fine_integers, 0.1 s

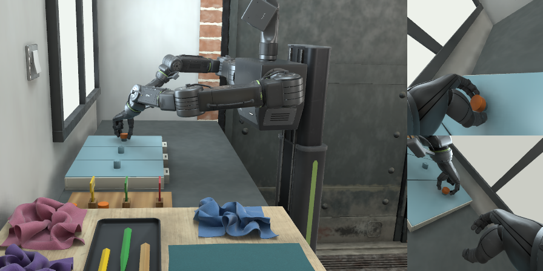R 410 -399 152, 0 1 -100, 99 10 0, 39, tips 13 13 104, 20 65 105, 6 66 105, -9 34 55, -18 33 50. L 543 -223 66, 4 -1 -100, -65 76 -3, 35, tips 12 -15 104, 20 -63 105, 5 -63 105, -8 -34 51, -18 -33 46. Base. Camera 695 1467 501, -26 -93 -25, -96 26 3
41004,-39889,15223,-21040,-23307,-93,3944,1291,1346,10436,1998,6529,10548,574,6571,10521,-871,3394,5525,-1816,3296,4971,54260,-22257,6612,-10889,29160,-389,3547,1250,-1529,10437,2011,-6346,10540,547,-6325,10517,-822,-3395,5127,-1789,-3319,4629,0,0,0

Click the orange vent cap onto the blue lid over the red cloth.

41012,-39898,15212,-21042,-23306,-90,3951,1303,1328,10436,1995,6532,10546,571,6574,10518,-875,3385,5523,-1804,3299,4944,54238,-22341,6717,-10888,29162,-391,3612,1262,-1481,10437,2009,-6376,10537,544,-6347,10513,-833,-3373,5240,-1797,-3300,4772,-4,-4,1
